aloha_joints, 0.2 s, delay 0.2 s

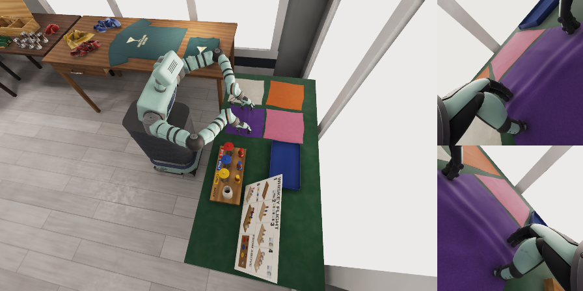R joints 113 49 -91 97 79 -77 106, 654 -68 14, 5 0 -100, 100 1 5, 52, tips 12 7 105, 18 72 105, 3 72 105. L joints 107 58 -85 101 77 -78 100, 654 126 13, 4 0 -100, -100 -1 -4, 52, tips 12 -7 104, 18 -72 105, 3 -72 105. Torso joints 89. Base. Camera 699 -796 1129, -15 47 -87, 98 19 -6
[1.859, 1.018, -1.486, 1.763, 1.350, -1.354, 1.746, 0.65, 0.012, -0.007, 0.104, 0.018, -0.072, 0.105, 0.003, -0.072, 0.105, 1.965, 0.863, -1.585, 1.690, 1.370, -1.351, 1.843, 0.64, 0.012, 0.007, 0.105, 0.018, 0.072, 0.105, 0.003, 0.072, 0.105, 0.089, 0.000, 0.000, 0.000]

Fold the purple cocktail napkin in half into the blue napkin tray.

[1.854, 1.016, -1.485, 1.761, 1.334, -1.348, 1.751, 0.57, 0.013, -0.012, 0.104, 0.018, -0.069, 0.105, 0.003, -0.070, 0.105, 1.961, 0.861, -1.585, 1.682, 1.364, -1.345, 1.838, 0.58, 0.013, 0.011, 0.105, 0.018, 0.069, 0.105, 0.003, 0.070, 0.105, 0.088, 0.000, 0.000, 0.000]
